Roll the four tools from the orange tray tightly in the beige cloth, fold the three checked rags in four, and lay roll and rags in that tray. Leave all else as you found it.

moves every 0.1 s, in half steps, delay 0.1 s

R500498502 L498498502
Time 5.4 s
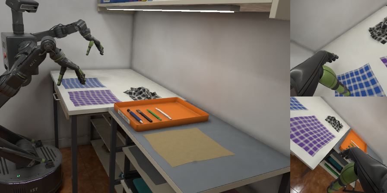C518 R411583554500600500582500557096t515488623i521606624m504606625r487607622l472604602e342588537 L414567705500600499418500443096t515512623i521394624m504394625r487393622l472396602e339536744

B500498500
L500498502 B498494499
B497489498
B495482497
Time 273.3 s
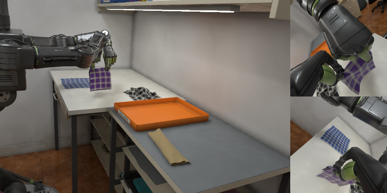C518 R422578627499600501457498590000t515534625i523548625m508550626r490543556l478542551e432545532 L447578638501600498457503590000t515466624i522453625m506454624r490457556l478458551e369546643

R495498503 L495498503 B500495500
R496496501 L495496503 B500497500
B500498500
R496498501 L496498501
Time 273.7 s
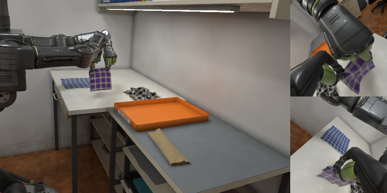C518 R423578627499600501457498590000t515534625i523548625m508550626r490543556l478542551e431544531 L447578638501600498457503590000t515466624i522453625m506454624r490457556l478458551e370545642

hold
hold
hold
hold
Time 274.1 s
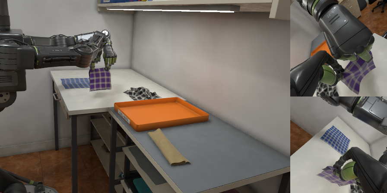C518 R422578627499600501457498590000t515534625i523548625m508550626r490543556l478542551e431544531 L447578638501600498457503590000t515466624i522453625m506454624r490457556l478458551e369546642

hold
hold
B501499500
B505492500
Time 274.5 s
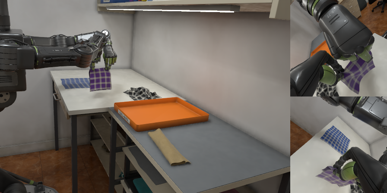C518 R422578627499600501457498590000t515534625i523548625m508550626r490543556l478542551e431544531 L447578638501600498457503590000t515466624i522453625m506454624r490457556l478458551e369546642

B512481500
B519469501
B525459501
B530452500
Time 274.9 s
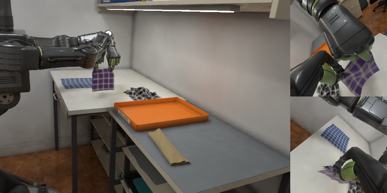C518 R434578620499600501457499590000t515534625i523548625m508550626r490543556l478542551e444544523 L458578630501600497457503590000t515466624i522453625m506454624r490457556l478458551e382545634

B533448500
B533448501
B531451501
B527456500
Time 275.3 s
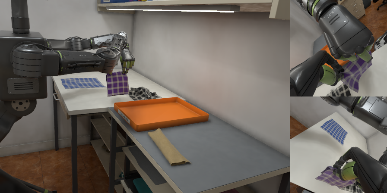C518 R454578607499600501457498590000t515534625i523548625m508550626r490543556l478542551e460544513 L478578618501600498457502590000t515466624i522453625m506454624r490457556l478458551e398546624

B522464500
B516475500
B509487500
L493498503
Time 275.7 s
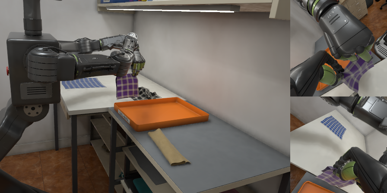C518 R468578597499600502457498590000t515534625i523548625m508550626r490543556l478542551e477544503 L493578608501600498457502590000t515466624i522453625m506454624r490457556l478458551e414546613

hold
hold
hold
R506498493
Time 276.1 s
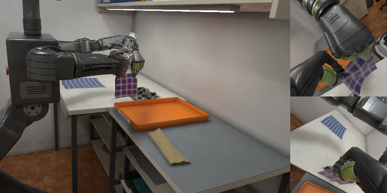C518 R466578599499600501456499590000t515534625i523548625m508550626r490543556l478542551e476544503 L491578610501600497457503590000t515466624i522453625m506454624r490457556l478458551e414546613

hold
hold
hold
hold
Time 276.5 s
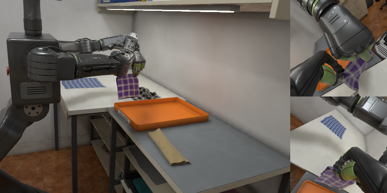C518 R467578598499600501457498590000t515534625i523548625m508550626r490543556l478542551e477544503 L492578609501600498457503590000t515466624i522453625m506454624r490457556l478458551e414546613

hold
hold
hold
hold
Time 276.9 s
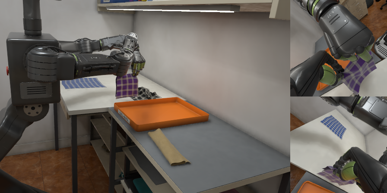C518 R467578598499600501457498590000t515534625i523548625m508550626r490543556l478542551e477544503 L492578609501600498457503590000t515466624i522453625m506454624r490457556l478458551e414546613

hold
hold
hold
hold
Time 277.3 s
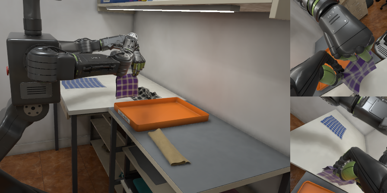C518 R467578598499600501457498590000t515534625i523548625m508550626r490543556l478542551e477544503 L492578609501600498457503590000t515466624i522453625m506454624r490457556l478458551e414546613

hold
hold
hold
hold
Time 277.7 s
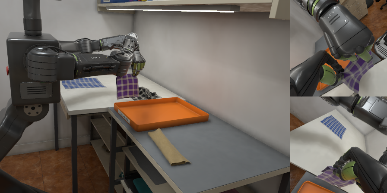C518 R467578598499600501457498590000t515534625i523548625m508550626r490543556l478542551e477544503 L492578609501600498457503590000t515466624i522453625m506454624r490457556l478458551e414546613

hold
hold
hold
hold
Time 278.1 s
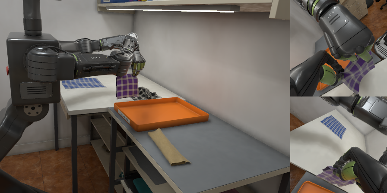C518 R467578598499600501457498590000t515534625i523548625m508550626r490543556l478542551e477544503 L492578609501600498457503590000t515466624i522453625m506454624r490457556l478458551e414546613

hold
hold
hold
hold
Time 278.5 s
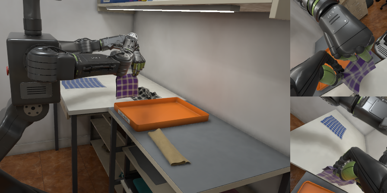C518 R467578598499600501457498590000t515534625i523548625m508550626r490543556l478542551e477544503 L492578609501600498457503590000t515466624i522453625m506454624r490457556l478458551e414546613

hold
hold
hold
hold
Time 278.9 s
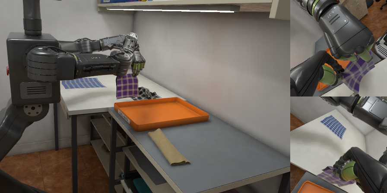C518 R467578598499600501457498590000t515534625i523548625m508550626r490543556l478542551e477544503 L492578609501600498457503590000t515466624i522453625m506454624r490457556l478458551e414546613

hold
hold
hold
hold
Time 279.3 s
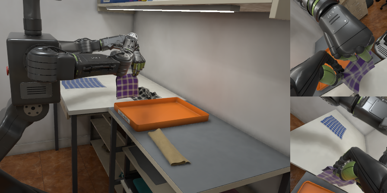C518 R467578598499600501457498590000t515534625i523548625m508550626r490543556l478542551e477544503 L492578609501600498457503590000t515466624i522453625m506454624r490457556l478458551e414546613

hold
hold
hold
hold
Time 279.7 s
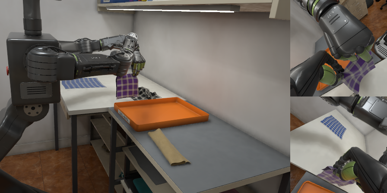C518 R467578598499600501457498590000t515534625i523548625m508550626r490543556l478542551e477544503 L492578609501600498457503590000t515466624i522453625m506454624r490457556l478458551e414546613

hold
R499498496
R499502494 L497500493
R498506489e506502491 L498506489
R498512483e514502485 L498512483
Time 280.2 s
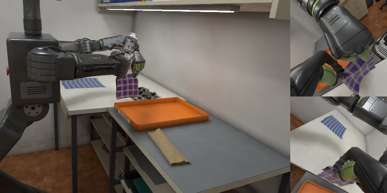C518 R467579598499600501457498590000t515534625i523548625m508550626r490543556l478542551e478545502 L492579609501600498457503590000t515466624i522453625m506454624r490457556l478458551e414546613

R498516479502500500500e519506478 L496516479502500500500
R504520472504502501500e528510467 L502518472503500503500
R508520465507502504500e536510457 L508518465507500504500
R513518458511500504500e541512443 L511518457511502504500
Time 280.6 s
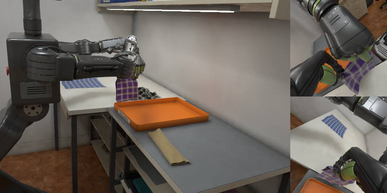C518 R468583593498600504458495590000t515534625i523548625m508550626r490543556l478542551e484546494 L492583604499600501457499590000t515466624i522453625m506454624r490457556l478458551e414548613

R516518452515498507500e542512439 L514516452513502505500
R517518448515498507500 L517516450515500507500
R518520447515500507500 L519516451517498508500
R517520450515500507500 L518518453517500506500
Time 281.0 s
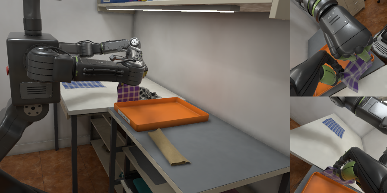C518 R472587583493599515458483589000t515534625i523548625m508550626r490543556l478542551e493551480 L496587594494599511457487590000t515466624i522453624m506454624r490457556l478458551e418548610

R516522452515500507500 L518520455515500505500
R516526454515500507500 L518524455515500507500
R518530457517498508500 L518528457515500507500
R518532457517498508500 L517530459517500506500
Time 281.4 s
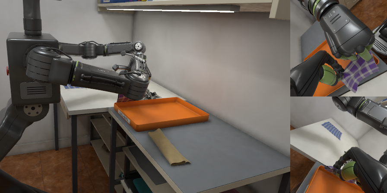C518 R475592575489596525459473587000t515534625i523548625m509550626r490543556l478542551e496558469 L500592586490597521458476588000t515466624i522453624m506454624r490457556l478458551e423549607

R516534456514500509500 L517530459517500506500
R515534458515500507500 L515530458517500508500
R515534460515498507500 L515532460515500507500
R514534462515498507500 L514532462515500505500
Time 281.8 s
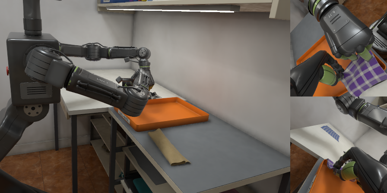C518 R479599567483592536461460583000t515534625i523548625m509550626r490543556l478542551e495569457 L503599578484593533460463584000t515466624i522453624m506454624r490457556l478458551e430550600

R514534464515500507500 L514532464515500505500e535500461
R511534468513500507500 L513532468513500505500
R510532472513500507500 L512530472513500505500
R510534473513500505500 L510532473513502505500
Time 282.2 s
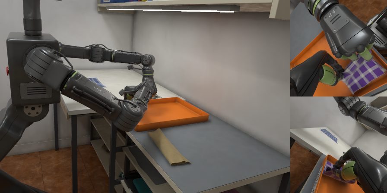C518 R483607560478586546463449578000t515534625i523548625m509550626r490543556l478542551e491579447 L506607571480588542462453580000t515466624i522453624m506454624r490457556l478458551e437550592

R508534473511498504500 L510532473511502504500
R507530477509498504500 L509530477509500504500
R507528479507500504500 L507526479507500504500
R506522483505500503500 L506522483506500501500
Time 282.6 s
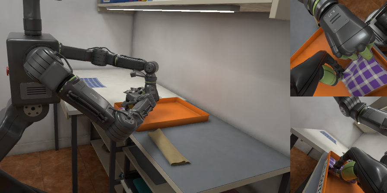C518 R485613555475581553465442573000t515534625i523548625m509550626r490543556l478542551e486587442 L509614566477584550464445576000t515466624i522453624m506454624r490457556l478458551e443553584

R503518484 L505518487504500501500
R502512490 L502512490
R499508494500500500500 L501508494
R498504498 Lt502480493
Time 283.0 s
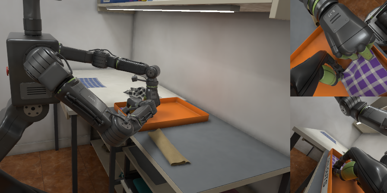C518 R486617552474580554466440572000t515534625i523548625m509550626r490543556l478542551e483590440 L510618564476582552465443574000t515466624i522453624m506454624r490457556l478458551e445555578

hold
hold
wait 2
R498496500i498490496 L498496500m499507496
Rt501516494i500497498m497496496r500500502l500499501 L498496498t502488496i500502499m500499499r500501502l500501501
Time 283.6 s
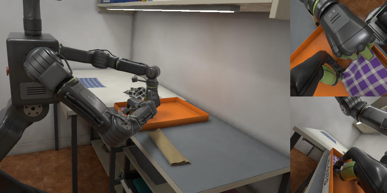C518 R486618552474580554466440572000t515534625i523548625m509550626r490543556l478542551e483591440 L510618564476582551465443574000t515466624i523453625m506454624r490457556l478458551e445555578

R498494498t500500498i501512502m499509499r500499504l501498506 L498494498t501501499i502487502m501485501r500501504l501501503
R499494496t500489499i500520501m499518500r500499506l501498505 L498494498t500511500i502478501m501480501r500504507l501502507
R501492496t500487499i500524500m499517500r500499504l500499504 L499492496t500515501i500479500r500502508l501501504
R501492496498500500500i500517499m499515500 L499492494498500500500i499486500m500486501
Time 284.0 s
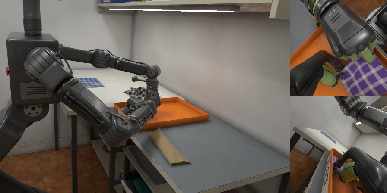C518 R487617551474580554466440572015t515530624i524559627m507562625r490541561l479539556e483590440 L511617563476582551465443574016t515470623i524439626m507439625r490460561l479460556e445555578

R501490494495500497500t500495500i500509499m499506500r500500502l500500502 L499490494494500499500t500505501i499493500l500500502
R502488492493500496500 L500490492493500496500
R502486490493500496500r500500502 L502488492491500496500i500499500r500500501
R503486488489500496500r500500502l500500502 L502486490489500496500l500500501
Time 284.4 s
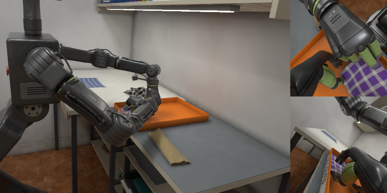C518 R488615550476583551464444575035t515522624i524572625m506572625r490541564l478539558e485587438 L511615561477585547464448577035t515478625i523428626m507428626r490460566l478460558e445554579

R503482488485500493500 L503482488485500493500
R504478489480502489500 L503480488482500490500l500501501
R504476489478502489500r500499501l501500501 L502478490478500489500
R504474489476500489500 L502476490476500489500
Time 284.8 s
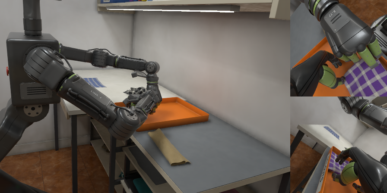C518 R489612547482590539462457582034t515522624i524572625m506572625r490541565l478539559e490580437 L513612558483592535461461583035t515478625i523429626m507428626r490460566l478461559e443555583

R504472491476500489500e528446510 L501474494474500488500e484500527
R502468492474500488500 L502472498474500488500l501500500
R502466492472500488500 L504468501472500488500
R502468492474500488500 L502470500472500488500
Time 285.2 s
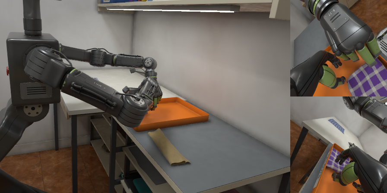C518 R490607544489597523459475587034t515522624i524572625m506572625r490540566l479539560e495571438 L514607557491598520458478588035t515478625i523429626m507428626r490460566l479461559e440555588

R501474494478500489500 L502476502478500489500
R499480496483500492500 L500482500485500493500
R498488498491500496500 L498488498491500496500
hold
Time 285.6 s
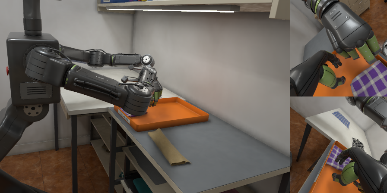C518 R491603543496600508457491590034t515522624i524572625m506572625r490540566l479539560e498562443 L515602556498600505457495590035t515478625i523429626m507428626r490460566l479461559e436557592

L498498500
hold
hold
R499498494500506500500 L495498503500496500500
R503498488500512500500 L492498507500490498500
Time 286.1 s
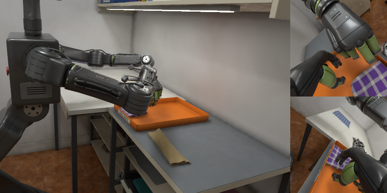C518 R491602542496600508459491591034t515522624i524572625m506572625r490540566l479539560e498562443 L515602557498600504456495590035t515478625i523429626m506428626r490460566l479461559e436558593

R507498479498518500500 L487498514498480498500
R510498473498524500500 L482498517498474498500
R511496468498530500500 L481498522498470498500
R512498466496534499500 L481498522497466497500
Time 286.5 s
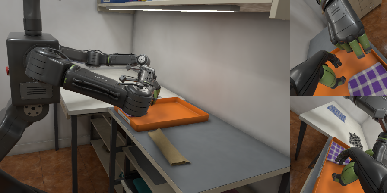C518 R494602537498600507475493597034t515522624i524572625m506572625r490540566l479539560e498561435 L512602560499600503441497581035t515478625i523429626m506428626r490460566l479461559e429559599

R514498464496534499500 L481498522497466497500
R514496464498534500500e496486462 L481498522497466497500
R514498464496534499500 L481498522497466497500
R513498466496534499500 L479498522498466498500e465494527
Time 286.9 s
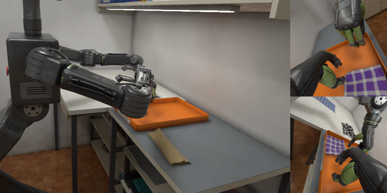C518 R497602529499600504500496600034t515522624i524572625m506572625r490540566l479539560e497558427 L509602565500600500422500563035t515478625i523429626m506428626r490460566l479461559e420561606

R513498468496534499500 L479498522498466498500
R515498468498534500500 L479498520498466498500
R518500475498534500500 L479502514498466498500
R518502483498532500500 L479502510498468500500
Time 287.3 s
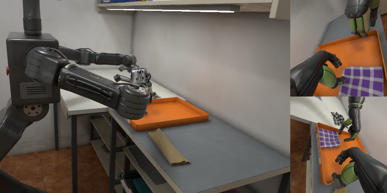C518 R501603523500600502526498597034t515522624i524572625m506572625r490540566l479539560e495558421 L505603569502600499409502541035t515478625i523429626m506428626r490460566l479461559e413560611

R519502488500532500500 L478502507500466500500
R519502490500534500500 L478502506500466500500
R519502490500534498500 L477502503500466500500
R518502492500534498500 L476502505500466500500
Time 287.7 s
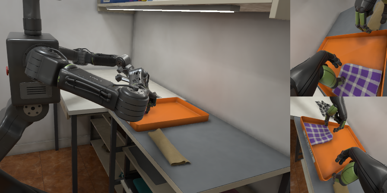C518 R505604520501600502549498587034t515522624i524572625m506572625r490540566l479539560e495559421 L500604571502600500402502517035t515478625i523429626m506428626r490460566l479461559e409561613

R521502490500534500500 L479502504500466500500
R521502490500534500500 L479502504500466500500e495500503
R521502490500532500500 L477502503500466500500
R518502492500532498500e503500513 L476500505500466500500
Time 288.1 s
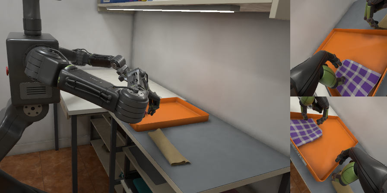C518 R510605518501600501569499572034t515522624i524572625m506572625r490540566l479539560e495561422 L496605572502600500400502492035t515478625i523429626m506428626r490460566l479461559e407561614

R518502492500534498500 L477502503500466500500
R518502492500534500500 L479502504500466500500
R519502490500532500500 L479504504500468500500
R518500492500528498500 L481502504500472500500
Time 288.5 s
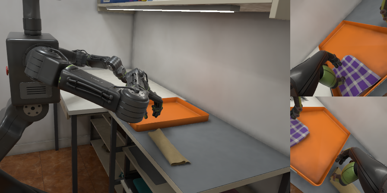C518 R515605517501600501585499553034t515522624i524572625m506572625r490540566l479539560e495561425 L491605573503600500405503468035t515478625i523429626m506428626r490460566l479461559e407563614

R511500494500520500500 L485500501502478500500
R505500495500514500500 L489500502502486500500
R503500497 L494500501500494500500
hold
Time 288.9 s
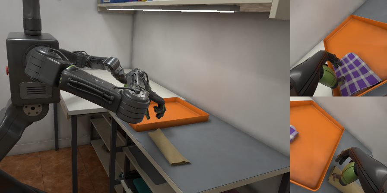C518 R517606516501600501590498543034t515522624i524572625m506572625r490540566l479539560e495562427 L489606574502600501410503457035t515478625i523429626m506428626r490460566l479461559e407565613

hold
hold
B498503500
B493511500
R496496501 L496496499500500500500 B485522499
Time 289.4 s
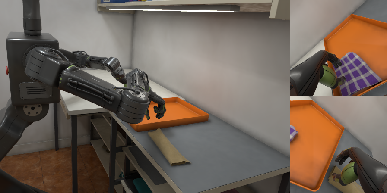C518 R516606516501600501590499543034t515522624i524572625m506572625r490540566l479539560e495562427 L489606574502600501410502457035t515478625i523429626m506428626r490460566l479461559e407565613

B478533499
B472542499
B468548499
B465552498
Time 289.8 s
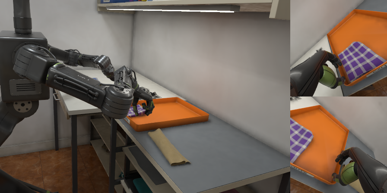C518 R500606525501600501590498543034t515522624i524572625m506572625r490540566l479539560e482562435 L473606583502600501410502457035t515478625i523429626m506428626r490460566l479461559e394564621

B466551498
B469547498
B474540499
B479531499
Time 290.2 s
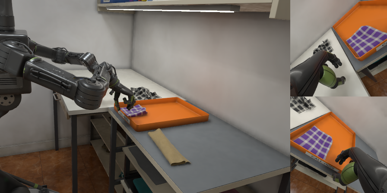C518 R478606538502600501590498543034t515522624i524572625m506572625r490540566l479539560e459562447 L451606596502600501409503458035t515478625i523429626m506428626r490460566l479461559e373564634

B486520500
B494509500
B499504500
B501507500
